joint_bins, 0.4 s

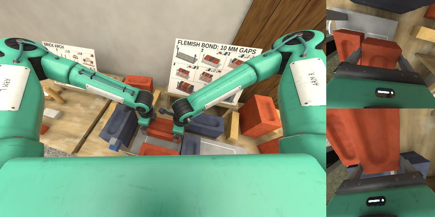R joints 97 24 -122 132 -106 64 36, 355 -80 179, 0 1 -100, 96 -27 0, 102. L joints 95 26 -119 125 78 -66 -5, 398 74 178, 0 0 -100, 96 -27 0, 102. Torso joints 659. Base. Head -1 56. Camera 128 -2 737, 56 -1 -83, -1 -100 0

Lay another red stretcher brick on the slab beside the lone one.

124 128 123 131 118 127 135 214 121 125 128 129 120 127 135 214 128 128 128 128 128 128
